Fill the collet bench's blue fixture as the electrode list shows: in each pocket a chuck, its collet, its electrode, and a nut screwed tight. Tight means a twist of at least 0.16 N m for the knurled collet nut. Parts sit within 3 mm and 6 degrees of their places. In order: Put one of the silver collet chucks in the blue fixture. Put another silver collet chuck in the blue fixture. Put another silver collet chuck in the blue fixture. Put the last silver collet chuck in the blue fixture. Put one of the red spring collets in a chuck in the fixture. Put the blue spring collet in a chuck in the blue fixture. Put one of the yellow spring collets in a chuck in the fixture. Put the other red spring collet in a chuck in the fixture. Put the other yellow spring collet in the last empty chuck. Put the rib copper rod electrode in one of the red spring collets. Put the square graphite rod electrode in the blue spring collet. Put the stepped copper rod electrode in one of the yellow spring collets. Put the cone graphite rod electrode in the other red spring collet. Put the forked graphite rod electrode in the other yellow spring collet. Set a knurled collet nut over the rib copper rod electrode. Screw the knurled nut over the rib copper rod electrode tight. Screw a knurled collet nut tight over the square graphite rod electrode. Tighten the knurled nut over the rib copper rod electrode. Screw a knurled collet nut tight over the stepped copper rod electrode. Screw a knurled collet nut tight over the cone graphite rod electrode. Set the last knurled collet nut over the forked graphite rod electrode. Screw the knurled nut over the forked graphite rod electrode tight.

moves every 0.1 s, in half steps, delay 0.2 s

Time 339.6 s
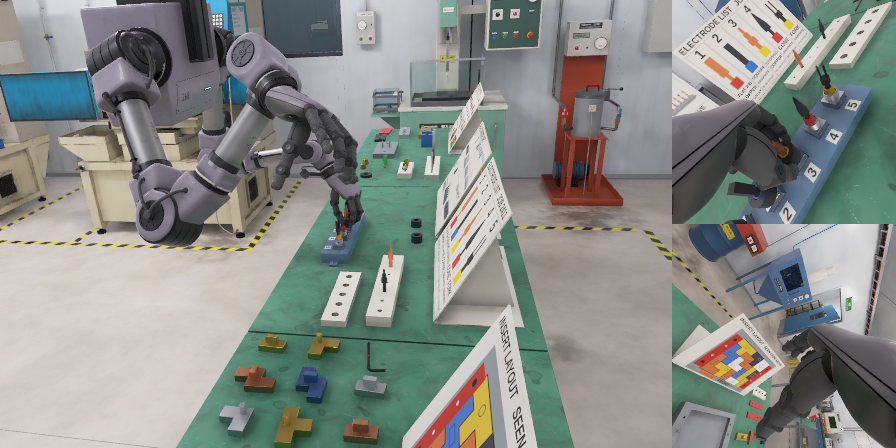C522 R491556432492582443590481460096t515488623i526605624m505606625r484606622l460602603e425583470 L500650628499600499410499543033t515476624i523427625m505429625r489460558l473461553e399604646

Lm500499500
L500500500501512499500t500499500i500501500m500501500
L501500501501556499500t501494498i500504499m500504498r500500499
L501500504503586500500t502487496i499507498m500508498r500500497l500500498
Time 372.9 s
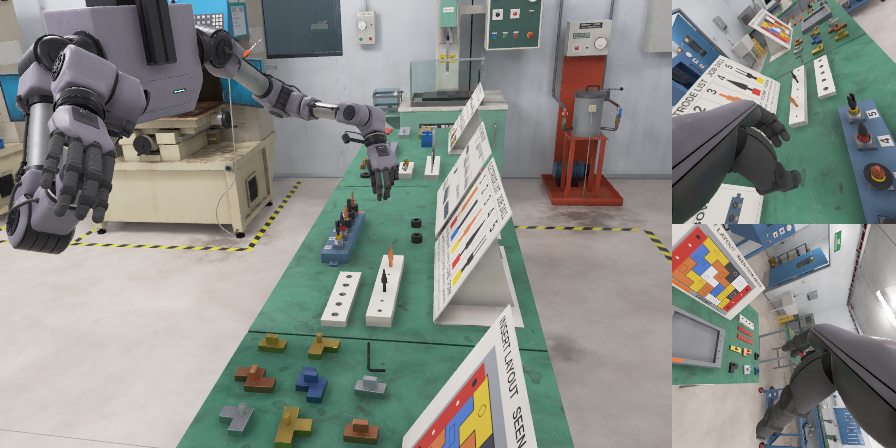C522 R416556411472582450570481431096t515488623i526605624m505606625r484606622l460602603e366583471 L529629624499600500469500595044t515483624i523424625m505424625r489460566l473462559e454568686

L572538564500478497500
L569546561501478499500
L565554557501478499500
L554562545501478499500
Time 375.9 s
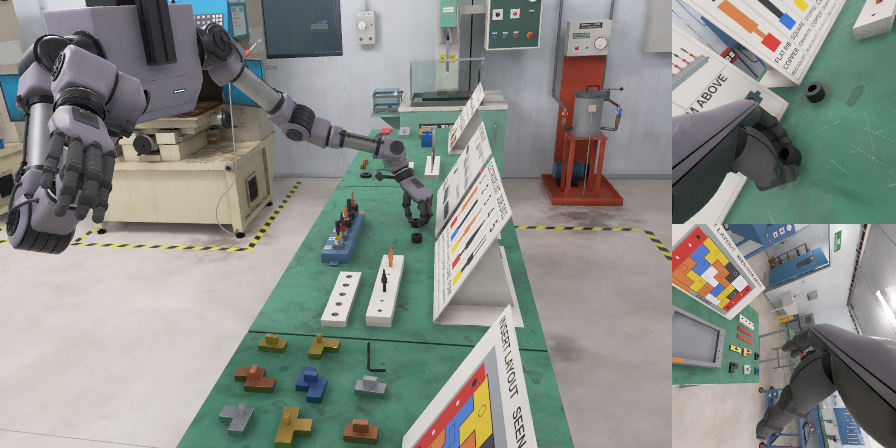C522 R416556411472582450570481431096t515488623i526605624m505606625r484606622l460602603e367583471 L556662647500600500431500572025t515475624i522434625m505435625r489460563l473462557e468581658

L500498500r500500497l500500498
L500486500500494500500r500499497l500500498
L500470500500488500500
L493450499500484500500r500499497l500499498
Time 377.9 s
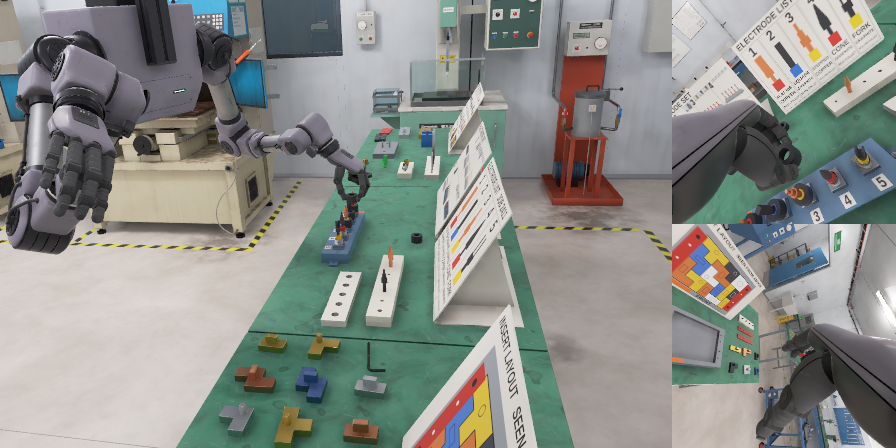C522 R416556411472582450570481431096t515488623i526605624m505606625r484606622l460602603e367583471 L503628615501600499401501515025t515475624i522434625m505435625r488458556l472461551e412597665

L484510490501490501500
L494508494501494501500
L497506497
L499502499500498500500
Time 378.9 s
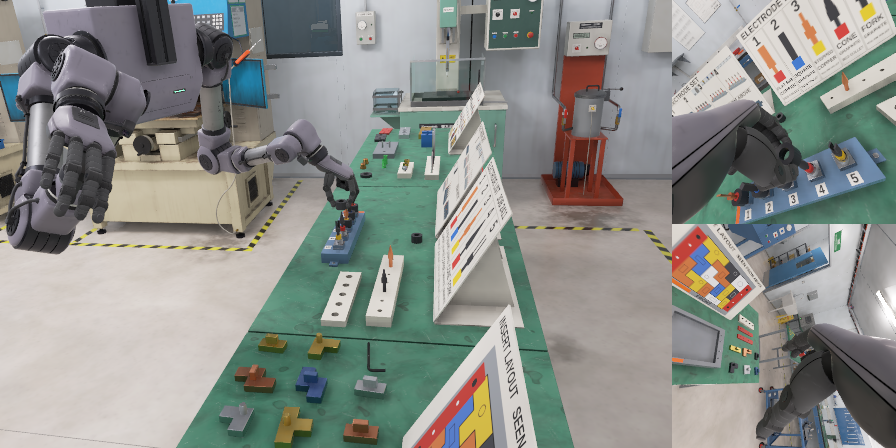C522 R416556411472582450570481431096t515488623i526605624m505606625r484606622l460602603e367583471 L498631612500600500400500505025t515475624i522434625m505435625r488458556l472461551e404602651

L499516499
L500518500
L501520501
L501522501
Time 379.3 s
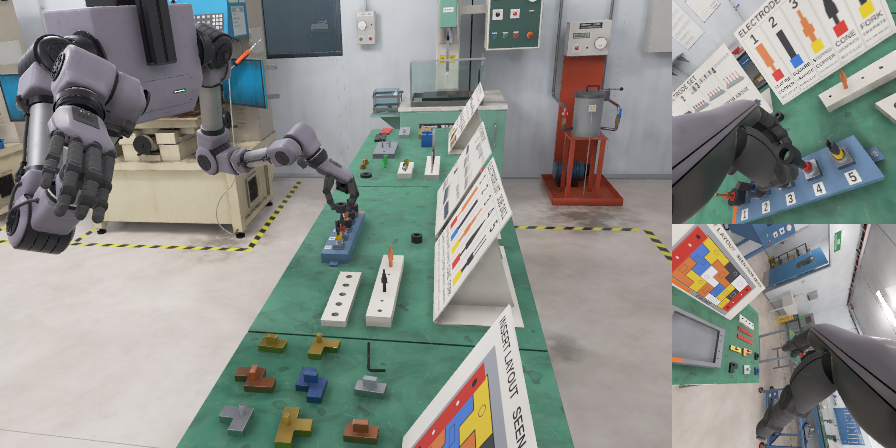C522 R416556411472582450570481431096t515488623i526605624m505606625r484606622l460602603e367583471 L498634612500600500400500505025t515475624i522434625m505435625r488458556l472461551e402602650

L500524500
L499524499
L500524500
L500526500
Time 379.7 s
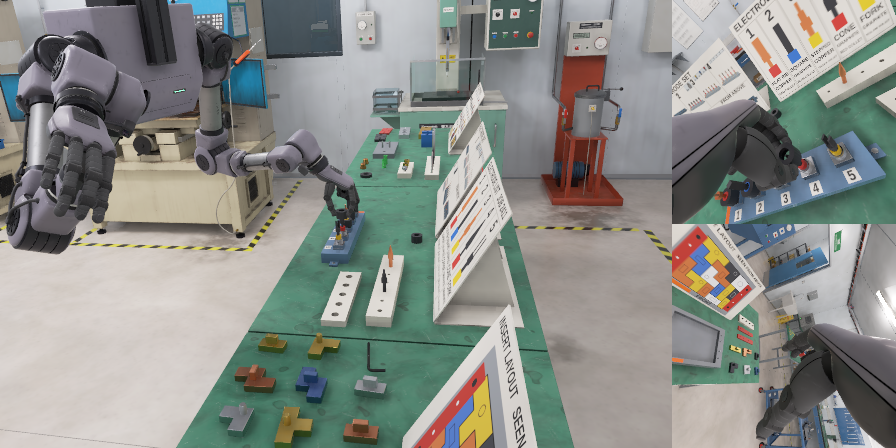C522 R416556411472582450570481431096t515488623i526605624m505606625r484606622l460602603e367583471 L498639612500600500400500505025t515475624i522434625m505435625r488458556l472461551e401602650

L500528500
L500528500
L500526500
L500522500
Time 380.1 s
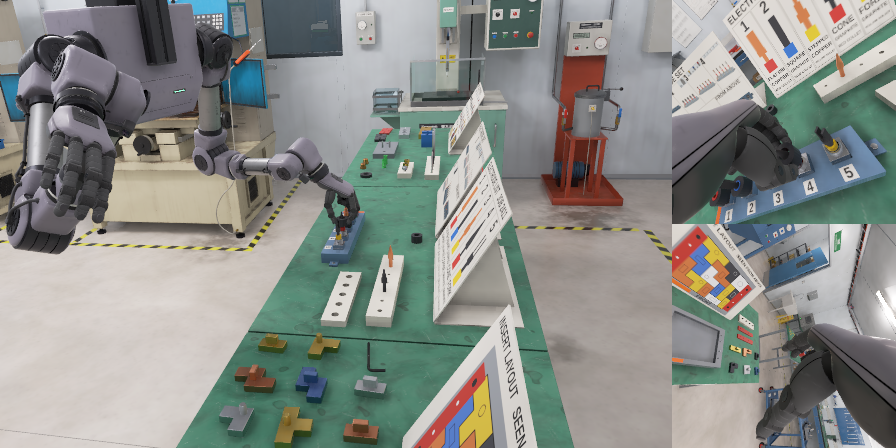C522 R416556411472582450570481431096t515488623i526605624m505606625r484606622l460602603e367583471 L498645612500600500400500505025t515475624i522434625m505435625r488458556l472461551e400602649

L499518501
L500514500
L500508500
L500504500
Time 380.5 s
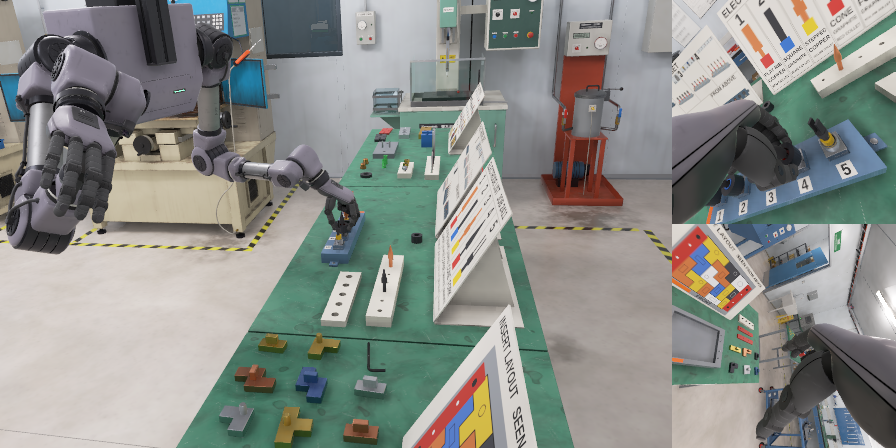C522 R416556411472582450570481431096t515488623i526605624m505606625r484606622l460602603e367583471 L498649612500600500400500505025t515475624i522434625m505435625r488458556l472461551e400602648

hold
hold
L500502500500524500500
L500502500500550500500t502480495m500509497r500499500l500499500
L500502500500576500500t502481495i499510497
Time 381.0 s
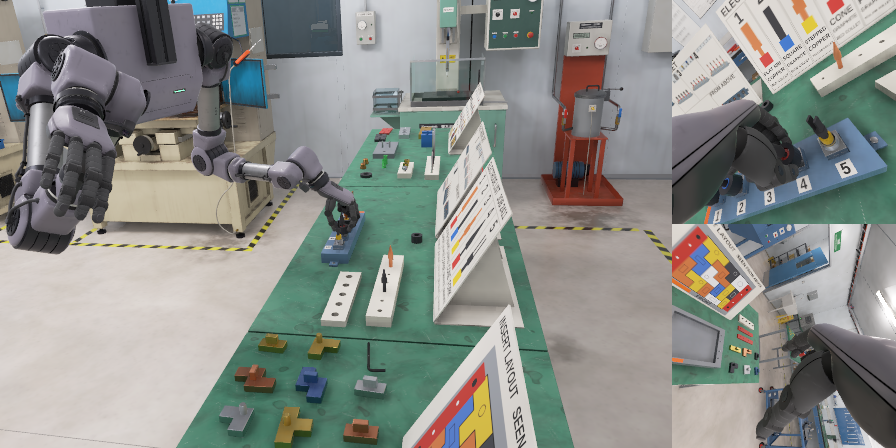C522 R416556411472582450570481431096t515488623i526605624m505606625r484606622l460602603e367583471 L498650612500600500400500507025t515475624i522435625m505435625r488458556l472461551e400601651

L499502499500596500500t501482495m500508497
L497502500500608500500i499509497
L497502500499606501500
L499502501499608501500
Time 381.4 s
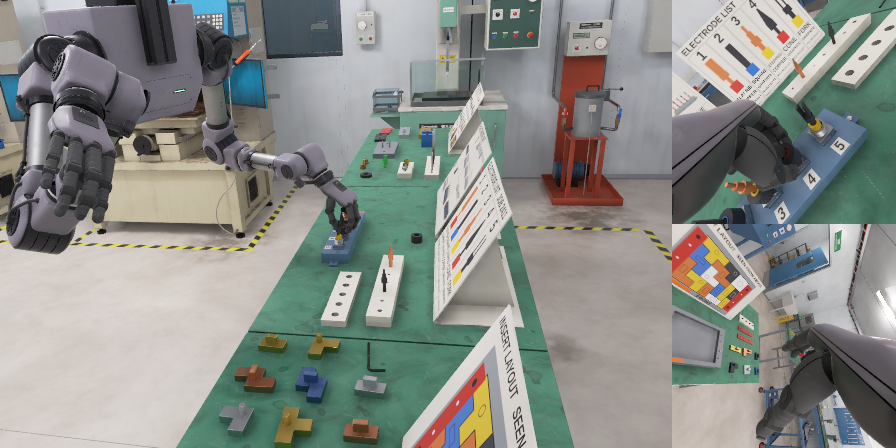C522 R416556411472582450570481431096t515488623i526605624m505606625r484606622l460602603e367583471 L498650612501600501422500562025t515475624i522435625m505436625r488457556l472460551e412593672

L499502501499600501500t501487497i500507499m500506498
L499500501499562501500t500496499i500502499m500502499
L497500503499514504500t500501500i500499500m500499500
L497502503500460503500
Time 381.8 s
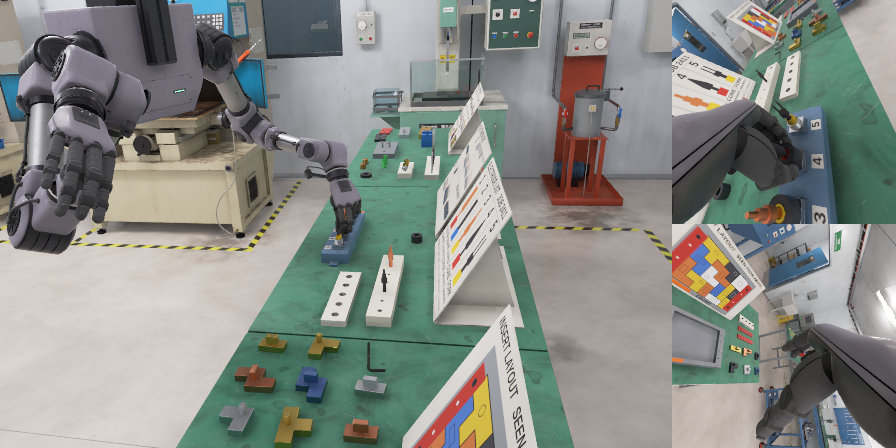C522 R416556411472582450570481431096t515488623i526605624m505606625r484606622l460602603e367583471 L498650612501600500483500599025t515475624i522434625m505436625r488457556l472460551e430585680

L499502504500418500500t500501500m500499500
L496502501500398500500t500501500i500499500
L497500500500392500500t500503500i500498500m500498500
L499500499501392499500i500497500m500498499
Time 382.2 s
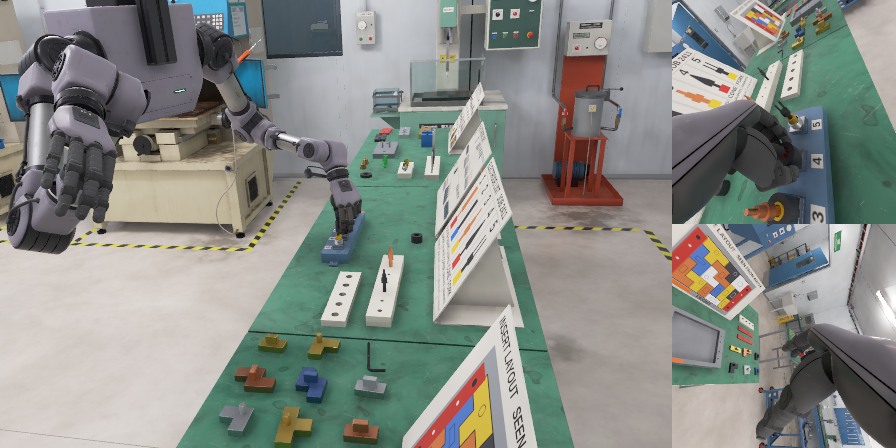C522 R416556411472582450570481431096t515488623i526605624m505606625r484606622l460602603e366583470 L497650612500600500449500586029t515476624i522432625m505432626r488457556l472460551e418589677

L499498499501396499500t500498500i500499500m500501499r501503510l501503509
L499498499501412499500t500495500m500501499
L501498499503440497500m500501500
L500500500503486497500t500495500l500500502
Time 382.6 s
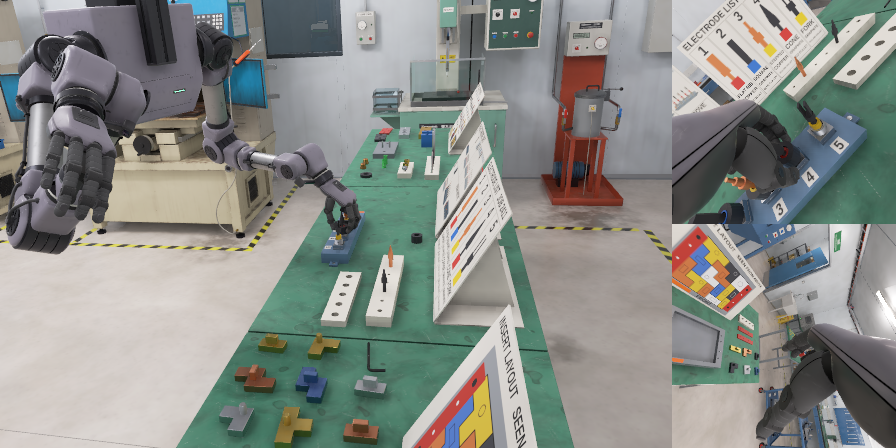C522 R416556411472582449570481431096t515488623i526605624m505606625r484606622l460602603e366583471 L497650612499600499404499528033t515478624i523429625m505430625r489459561l473462555e402600656

L500500500501534499500t500501500
L501500504500572500500t501495499i500503499m500503499r500500499l500500499
L503500503500596500500t501490498i500506499m500506498r500500497l500500497
L501498501500606500500t502484495i499509498m500508497
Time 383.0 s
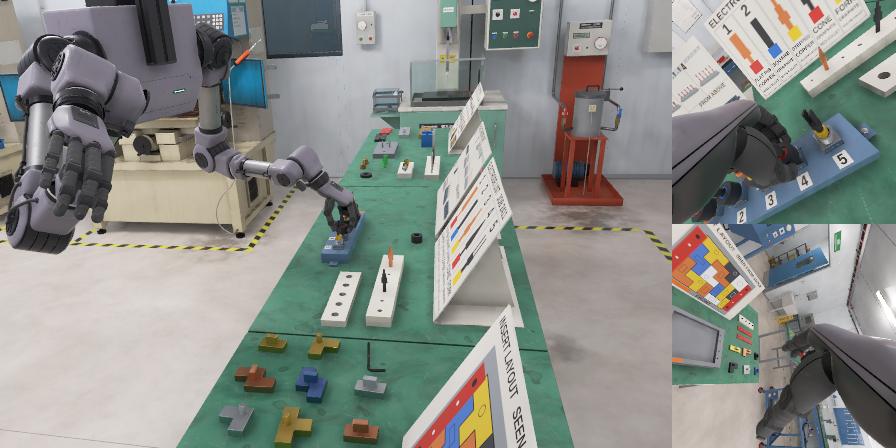C522 R416556411472582450570481431096t515488623i526605624m505606625r484606622l460602603e367583471 L497650612500600500404500529029t515474624i523430625m505430625r489460566l473463560e404598661

L500498500499606501500t501485496r500500497
L501498501499606501500t501485496i499509498m500508498r500500497l500500498
L501498501499600501500t500489497i500506498m500506498r500500498
L500498500497562500500t500496499i500502499m500502499r500500501l500500499
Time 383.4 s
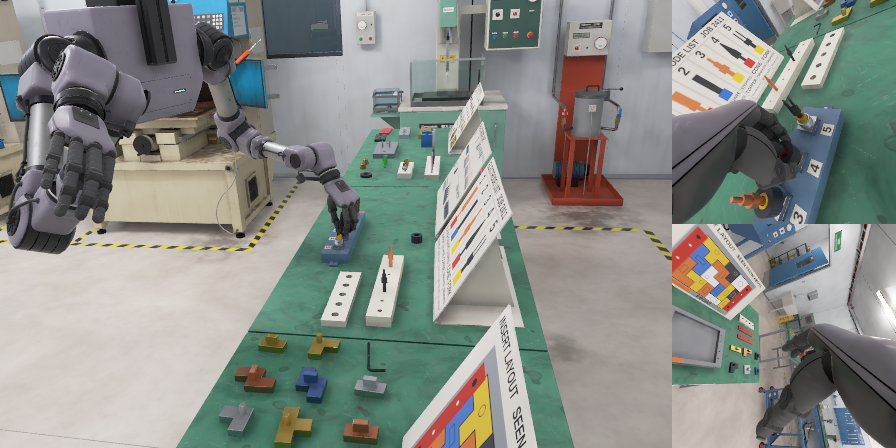C522 R416556411472582450570481431096t515488623i526605624m505606625r484606622l460602603e367583471 L497650613500600501452499587025t515472624i522431625m505432625r489460562l473463557e424586680

L500498500499514501500t500501500i500499500m500499500l500500501
L499498499499460501500
L499500499499416501500t500501500i500499500m500499500
L496500499500398500500i500499500m500499500
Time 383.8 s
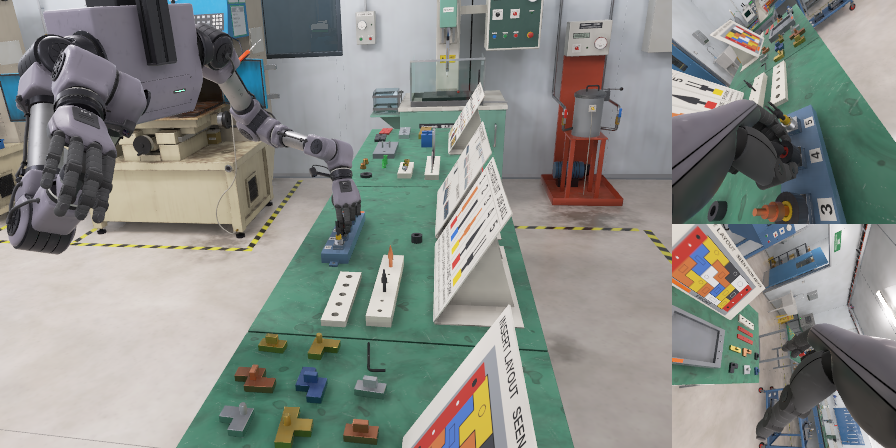C522 R416556411472582450570481431096t515488623i526605624m505606625r484606622l460602603e367583471 L498650613500600501481499598028t515473624i523430625m505431625r489460563l473463556e428585681

L497500497500394500500t500502500i500498500m500498500
L500500497500396497500m500498500
L501500499501398499500t500500501i500501500m500499500r500500503l500500503
L499500499501414499500t500497500i500504500
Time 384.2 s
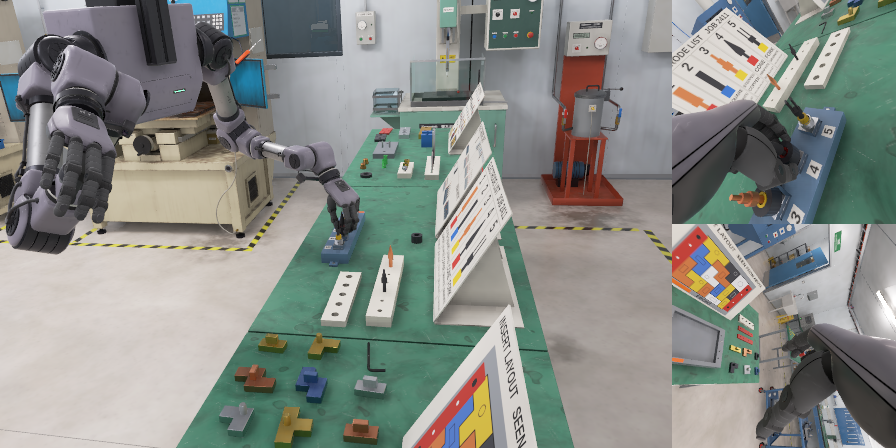C522 R416556411472582450570481431096t515488623i526605624m505606625r484606622l460602603e366583471 L497650613499600500420499559031t515474624i523428625m505429625r489460563l473463557e407595667

L500498497501438499500t500496500
L500500500501488499500t500495500i500504500
L501500501501534499500t500499500i500499500
L501500504503574500500t500495499i500502500m500503500r500500499l500500499
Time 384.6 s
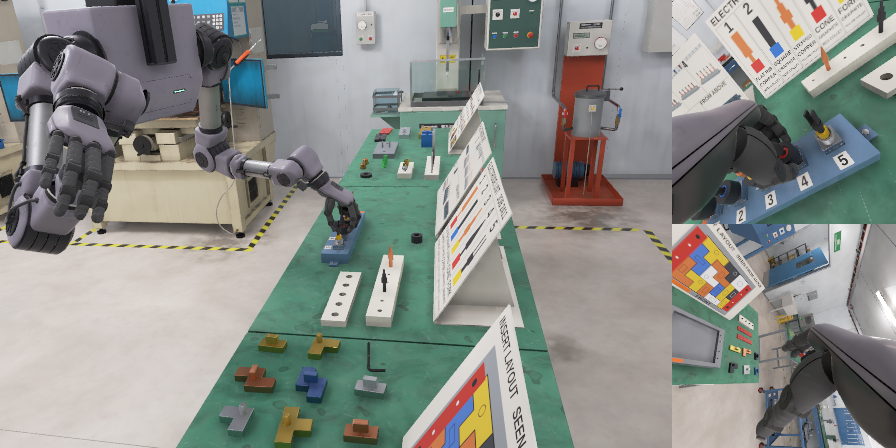C522 R416556411472582449570481431096t515488623i526605624m505606625r484606622l460602603e366583471 L497650612500600499401500511029t515473624i523430625m505428625r489460566l473463559e400601652

L500500503501596499500t500490497i500504499m500505499r500500497l500500497
L503498503500604500500t501485496i499507499m500507498
L503498503499608501500t501484495i499508498m500506498r500500497
L504498501499608501500i499509498r500500497l500500498
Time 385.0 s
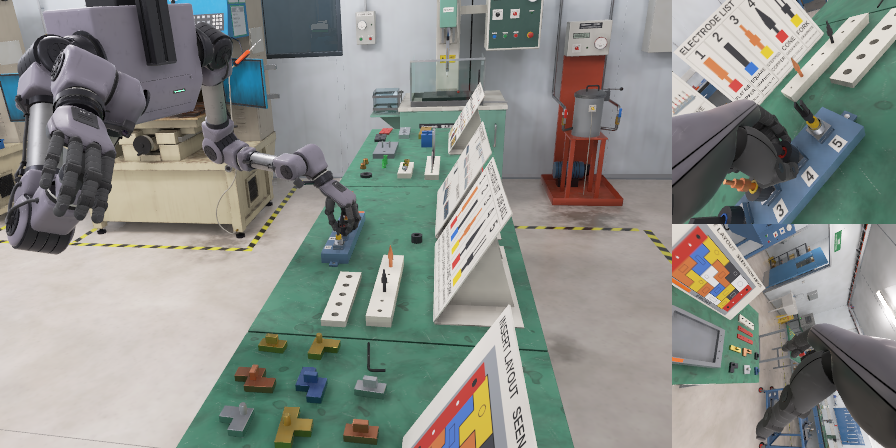C522 R416556411472582450570481431096t515488623i526605624m505606625r484606622l460602603e367583471 L497650612500600501421500562027t516472624i523430625m505430625r489460564l473463558e412592672

L503496500499600501500t501484495i499510498m500507498l500500498
L501496499497566500500r500500497l500500498
Lr500499497l500500498
L500498500499504501500t500487497i499509498m500506499l500499498
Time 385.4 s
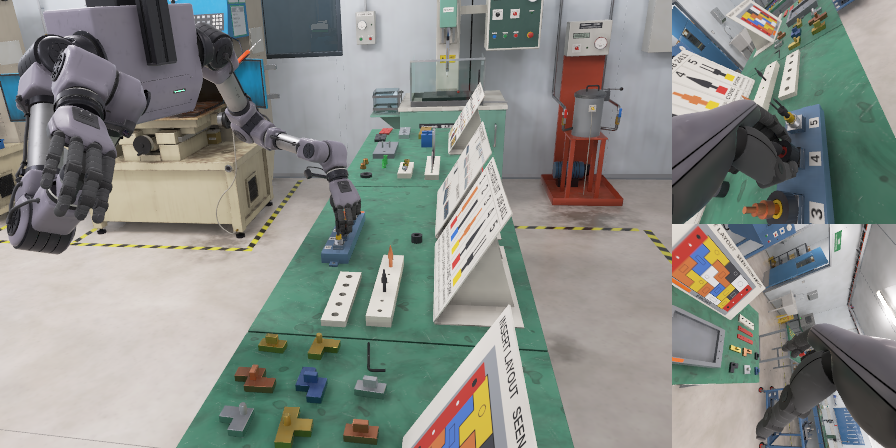C522 R416556411472582450570481431096t515488623i526605624m505606625r484606622l460602603e367583471 L497650613501600501483499599026t516471624i523430625m505431625r489460561l473463555e430584681

Lt500489497i499507498m500504498r500499497l500499498
Lt500490497r500499498
Lt500495499i500503499m500502499r500500499
L501498499500498500500t500499500i500500501m500500501r500500502l500501501
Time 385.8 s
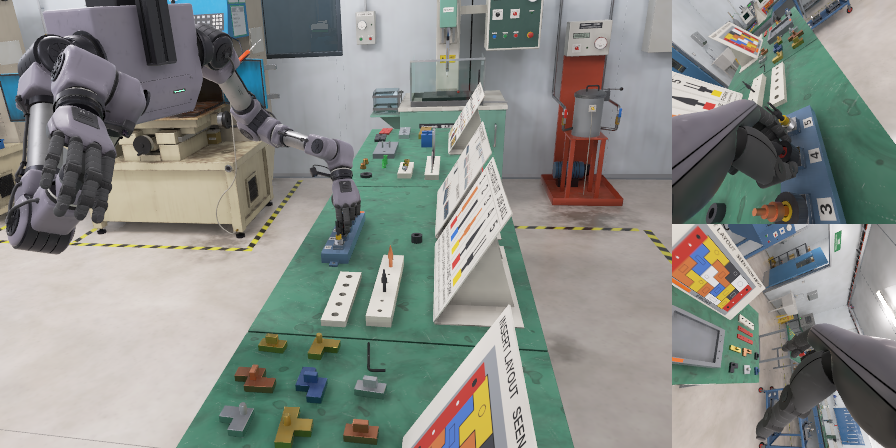C522 R416556411472582450570481431096t515488623i526605624m505606625r484606622l460602603e367583471 L497650613500600500488500599026t516472624i522431625m505431625r488459557l473462553e431584681

L501498499500470500500t501500500i500499500m500499500r500501502
L500500500500430500500t500500499i500499500m500499500
L496502499500404500500i500499500m500499500
L497500497500396500500t500501500i500498500m500498500
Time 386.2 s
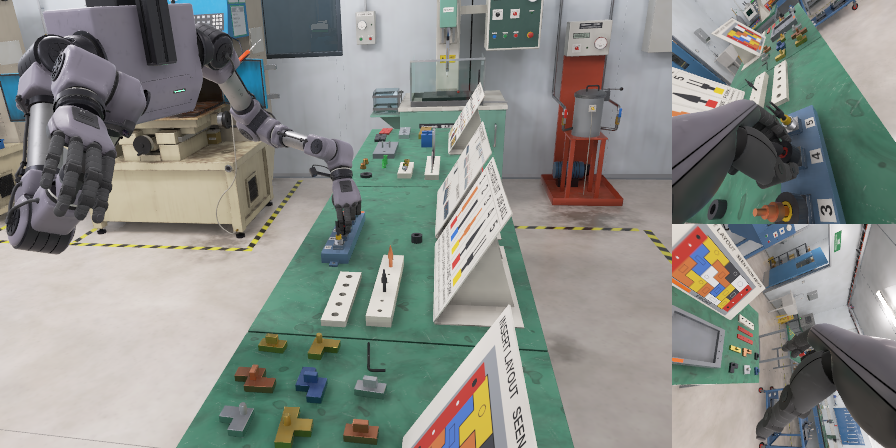C522 R416556411472582450570481431096t515488623i526605624m505606625r484606622l460602603e366583471 L498650613500600500472500596029t516473625i523429626m505430625r488459558l473463553e425586681

L499500499500392500500t500503500i500497500m500497500
L499500499501392499500t499503501i500501500m500501500r500500502l500500502
L499500496503408497500i499507499m500505500r500501508l500500506
L499500496501428499500i499507499m500505500
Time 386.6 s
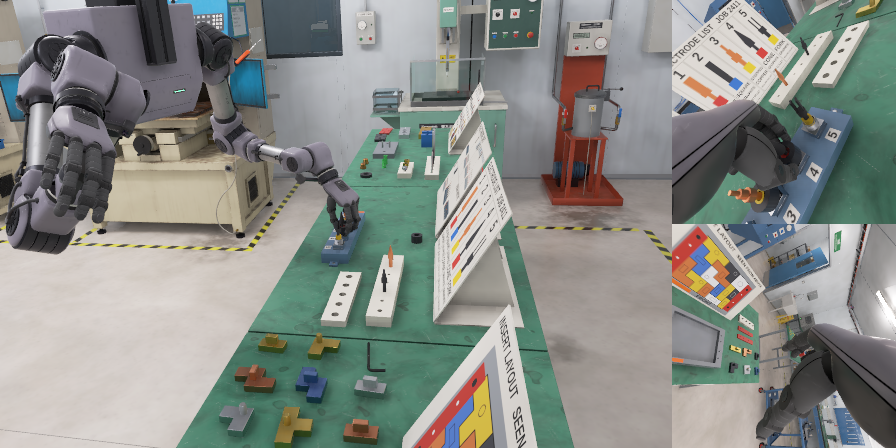C522 R416556411472582450570481431096t515488623i526605624m505606625r484606622l460602603e366583471 L497650613499600499413499550033t516475624i523427626m505428625r488459558l473463554e405597663

L500500500501466499500i499506500m500505500
L499502501501518499500i500499500m500505500
L499502504503560500500t501495499i500501500m500501500
L499502504501588501500t501488497i500504498m500503498r500500498l500500498
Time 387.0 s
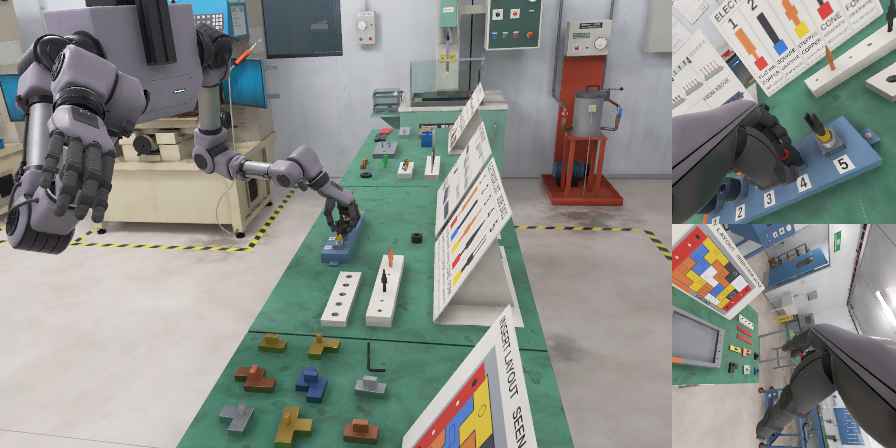C522 R416556411472582449570481431096t515488623i526605624m505606625r484606622l460602603e367583471 L497650612500600499401500514029t515477625i522433626m505433625r489460566l473463559e401600653

L499502501500602500500t502483496i499508498m500506497r500500497
L499500501499608501500t501484496i499509498m500507497l500500497
L500500503499610501500i499510498m500508497r500500497
L500500503499608501500r500500497l500500498
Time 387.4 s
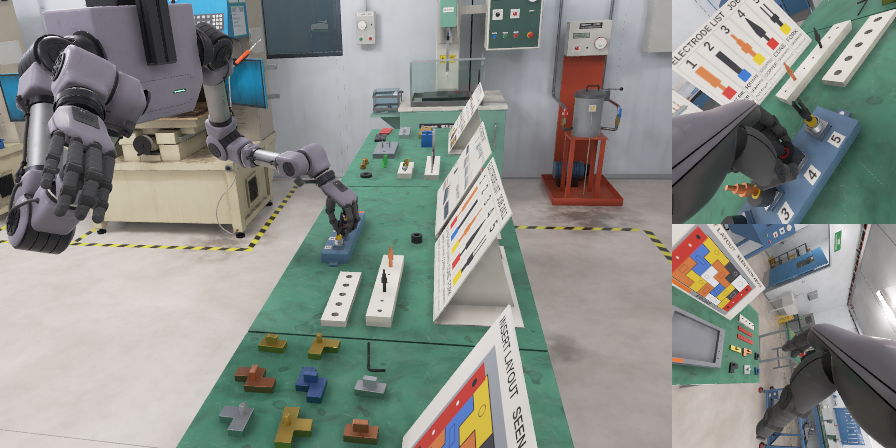C522 R416556411472582450570481431096t515488623i526605624m505606625r484606622l460602603e367583471 L497650612500600501429500571025t515473624i522432625m505434625r489460564l473463558e416590675

L499498501499578501500t500493499i500505499m500504499r500500499l500500499
Lt500501500i500499500m500499500r500500502l500500501
L497500500499480501500
L499502501499432501500i500499500m500499500
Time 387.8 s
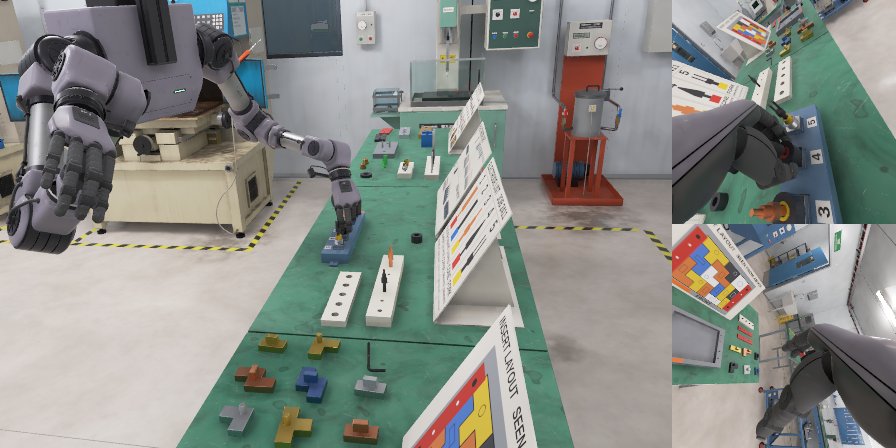C522 R416556411472582450570481431096t515488623i526605624m505606625r484606622l460602603e367583471 L498650613501600501486500599026t515473624i522432625m505434625r489460562l473463556e431584681

L497502500499404501500t500501500i500499500m500499500
L497500497500394500500t500502500i500499500m500499500
L499498496501394499500t500503500i500497500m500498500
L499500499501396499500t500501500i500501500m500499500r500500502l500500502
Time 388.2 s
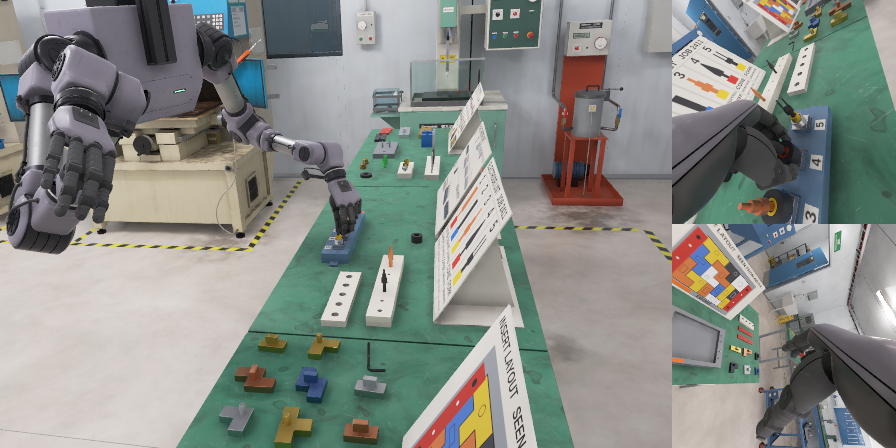C522 R416556411472582450570481431096t515488623i526605624m505606625r484606622l460602603e366583471 L497650613499600500439500579030t515475624i523429626m505431625r489460564l473463557e415591674

L499500499501404499500t500496500i499506500m500501500
L500500497501426499500i499506500m500501500l500500502
L501498499501468499500i500504500m500501500
L499500501501518499500t500499500i500503499
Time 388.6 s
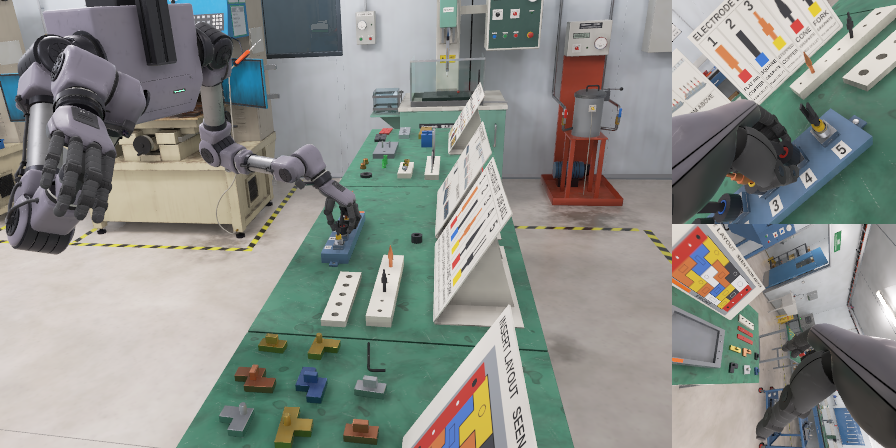C522 R416556411472582449570481431096t515488623i526605624m505606625r484606622l460602603e366583471 L497650612499600499402499520029t515475624i522431626m505430625r489460566l473463559e400601653

L500500503501560499500t501493499i500505499m500504499r500500499l500500499
L500500503501588499500t501487497i499509498m500507498r500500497l500500497
L500500503500602500500t501483495i499510497m500508497
L501500504500608500500r500500497
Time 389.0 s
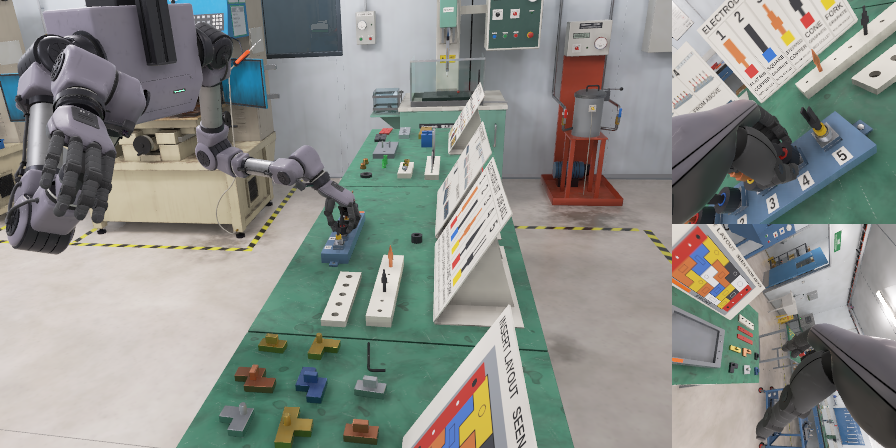C522 R416556411472582450570481431096t515488623i526605624m505606625r484606622l460602603e367583471 L497650612500600500408500539027t516474625i522433626m505431625r489460565l473463559e406597664

L501500504499608501500t500483495i499511497m500508498r500500497l500500498
L503500503499608501500m500507498l500500498
L503498503499580501500t500492498i500505499m500503499r500500499l500500499
Lt500501500i500500499m500500499r500500502l500500501
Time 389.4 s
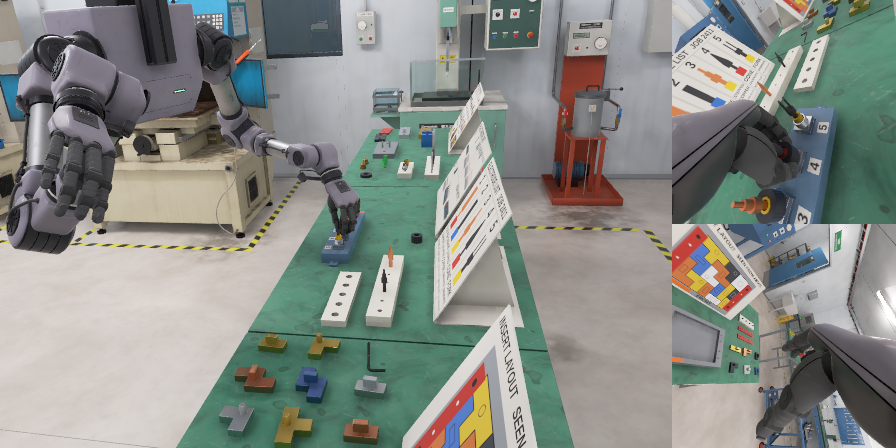C522 R416556411472582450570481431096t515488623i526605624m505606625r484606622l460602603e367583471 L497651613500600501462499593025t516472624i522433625m505432625r489460561l473463556e427585680

L500500500499480501500i500499500
L500500500501432501500t500501500m500499500
L499500499500406500500i500499500
L499500499499394499500t500501500i500499500m500498500
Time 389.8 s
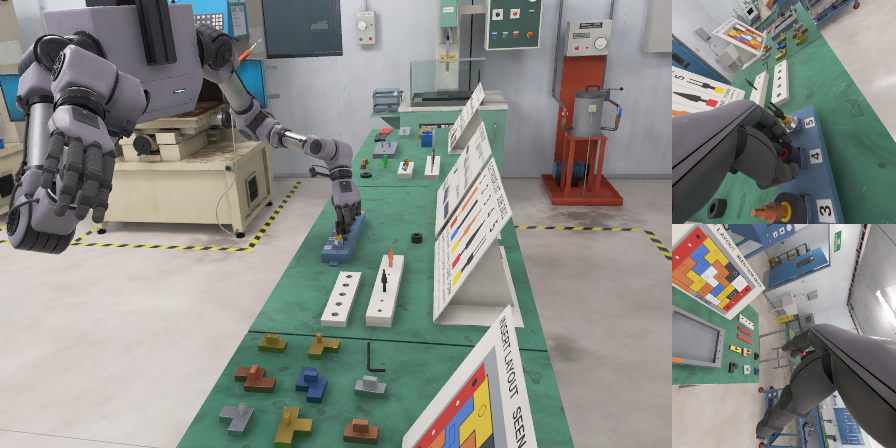C522 R416556411472582450570481431096t515488623i526605624m505606625r484606622l460602603e367583471 L498650613500600500473500596028t516474624i522431625m505431625r489460563l473463556e425586680

L499500499499392499500t500504500i500497500m500497500
L499500499501392499500t500501500i500500499m500499500r500500502l500500502
L499500496501404499500t499496500i500501500m500504501r500500503l500500503
L499500496501424499500i500501500m500504500l500500503
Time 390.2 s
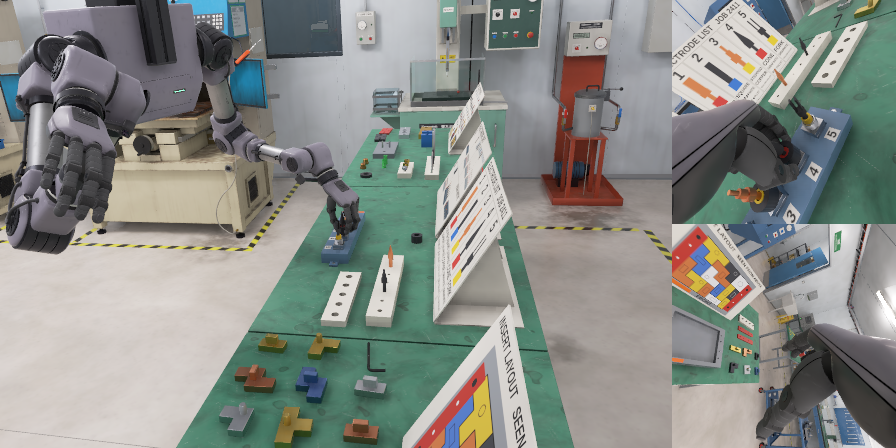C522 R416556411472582450570481431096t515488623i526605624m505606625r484606622l460602603e366583471 L497650613499600499414500551033t516476624i523429626m505429625r489460563l473463556e405597663

L500500500503454500500i500499500m500505500
L500500500503482500500t500499500i500501500m500502500
Lt501493498i500504499m500505498r500500499l500500499
Lt502486496i499508499m500508497r500500497l500500497
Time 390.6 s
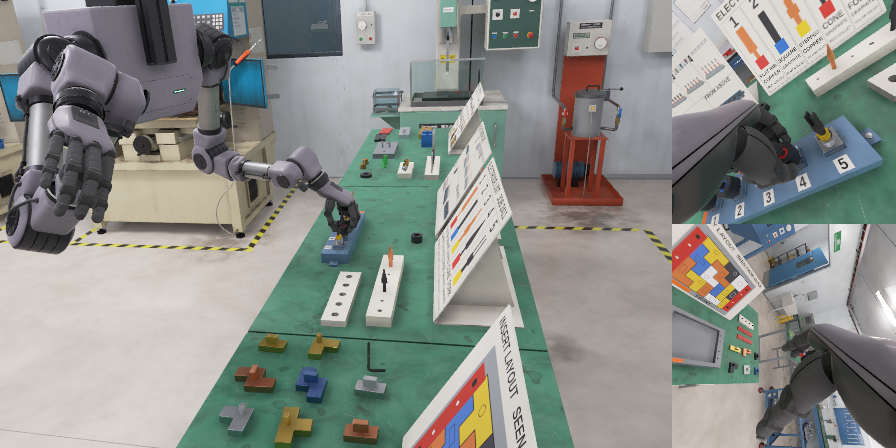C522 R416556411472582449570481431096t515488623i526605624m505606625r484606622l460602603e366583471 L497650612500600499400500506029t514473625i523429625m505431626r489460566l473463559e399602649

Lt502483495i499508498m500509496
L500500500500514500500r500500497
L501500501500536500500m500510497r500500497l500500498
L501500504500564500500i499507498l500500498
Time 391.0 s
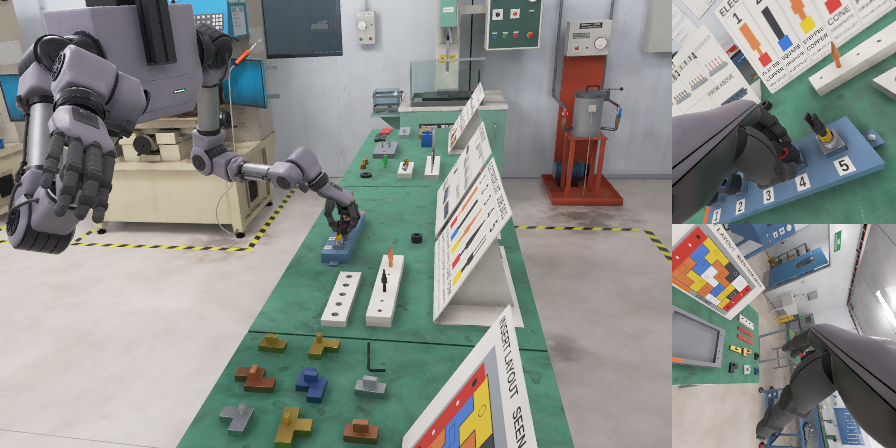C522 R416556411472582450570481431096t515488623i526605624m505606625r484606622l460602603e367583471 L497650612500600500400500507025t515472624i522432625m505431625r489460563l473463557e399601650

L500500503500590500500t501486496i500506499m500508498r500500497l500500498
L500500503500602500500t501484495i499507498m500509497r500499497l500500498
L501500501499604501500l500499498
L501500501499608501500r500499498l500499498
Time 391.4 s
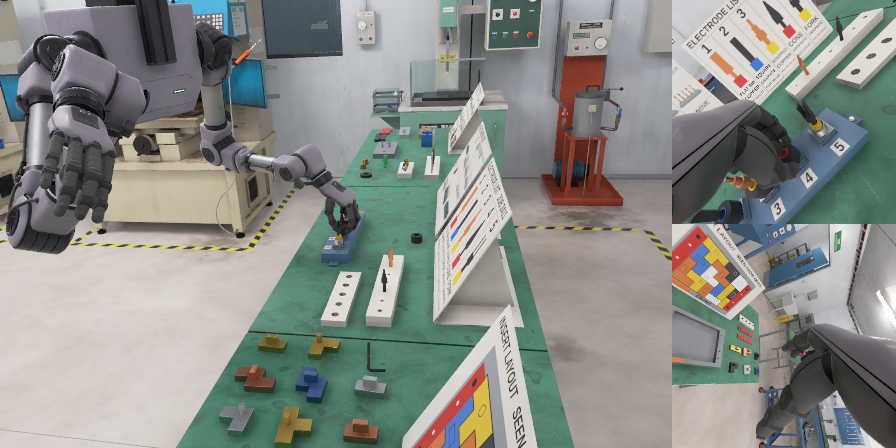C522 R416556411472582450570481431096t515488623i526605624m505606625r484606622l460602603e367583471 L497650612500600501417500556025t516472624i522432625m505432625r489460560l473463555e410594670

L501500501499608501500t500484496i500507499m500508497r500499498
L501500501499580501500t500493499i500503500m500504499r500500499
Lt500501500i500501500m500500501r500500501l500501501
L500500500499480501500i500500499m500499500
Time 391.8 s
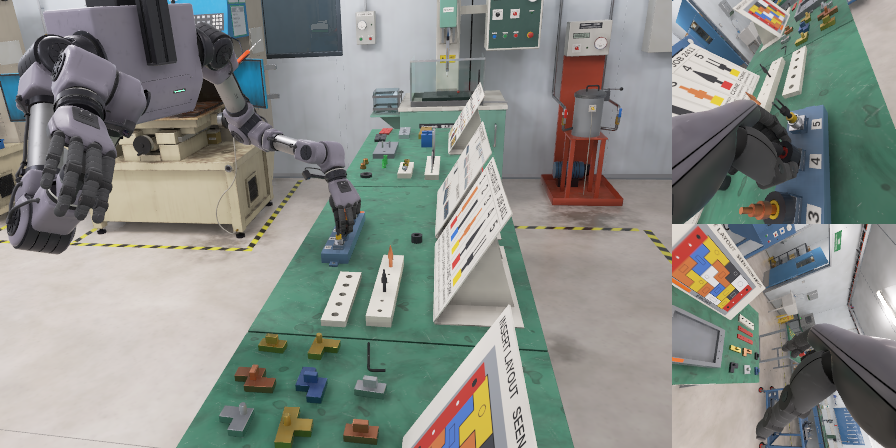C522 R416556411472582450570481431096t515488623i526605624m505606625r484606622l460602603e367583471 L497650613501600501479499598025t516472624i522432625m505432625r488458557l473462553e430585680

L500502500499432501500i500499500
L497502500500404500500t500500499i500499500m500499500
L496500499500396500500t500501500i500498500m500498500
L499500499501392499500t500503500i500498500m500497500
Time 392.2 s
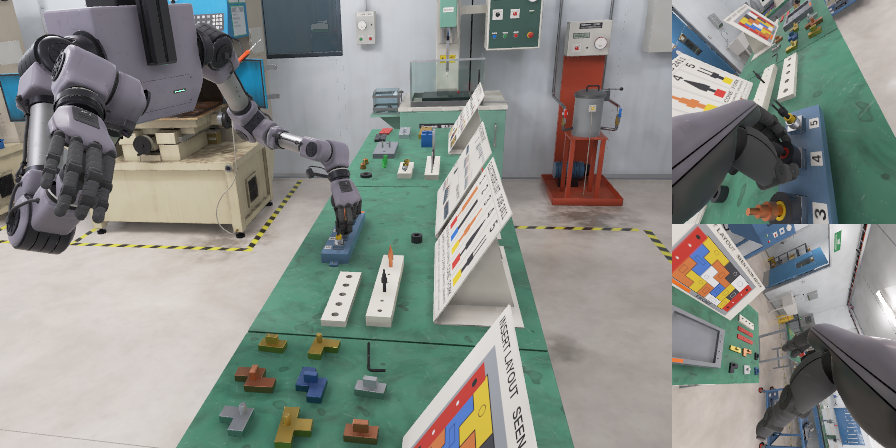C522 R416556411472582450570481431096t515488623i526605624m505606625r484606622l460602603e366583470 L498651613499600500456500590029t516474624i523430625m505431625r488459558l473463554e420588678

L500500497501396499500t499502500i500499500m500501499r500501502l500500502
L500500497500406497500t499498500i500503500m500501499r500501508l500500506
L500500497501426499500m500501500
L500500500501468499500i500504500
